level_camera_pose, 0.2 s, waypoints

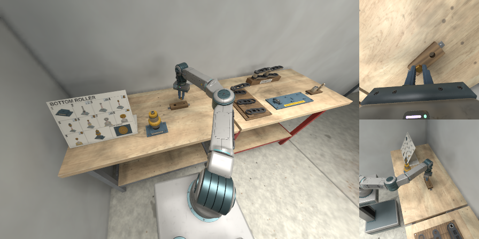R 13 585 742, 0 100 0, -92 0 39, 17. Base. Camera 699, 0 75 66, 100 0 0
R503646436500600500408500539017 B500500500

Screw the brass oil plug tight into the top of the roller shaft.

R498639428500600499401500513000
